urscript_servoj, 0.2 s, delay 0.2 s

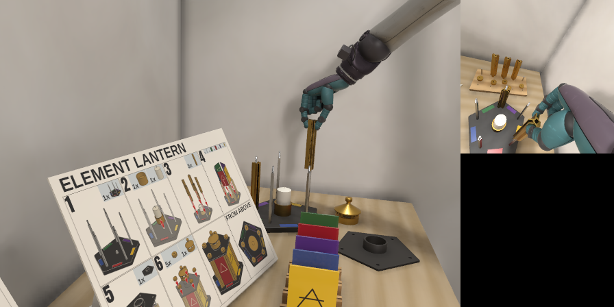R joints 44 15 -4 108 48 32 -53, 454 -281 1046, 11 18 -98, 90 -44 2, 6, tips 18 31 124, 16 60 125, 7 45 63, -10 43 56, -22 42 51. Torso joints 684. Base. Camera 432 821 1255, 20 -94 -26, -98 -21 3
servoj([0.7636, 0.2697, -0.0647, 1.8884, 0.8428, 0.5502, -0.9318])
rq_move(239)
set_thumb([0.018, 0.031, 0.124])
set_index([0.016, 0.060, 0.125])
set_middle([0.007, 0.045, 0.063])
set_ring([-0.010, 0.043, 0.056])
set_little([-0.022, 0.042, 0.051])
set_torso([0.684])
set_base([0.000, 0.000, 0.0000])

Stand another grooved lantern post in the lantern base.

servoj([0.8626, 0.3997, 0.0508, 1.9512, 1.0869, 0.4139, -1.2314])
rq_move(255)
set_thumb([0.021, 0.060, 0.112])
set_index([0.021, 0.032, 0.112])
set_middle([0.007, 0.045, 0.062])
set_little([-0.021, 0.042, 0.051])
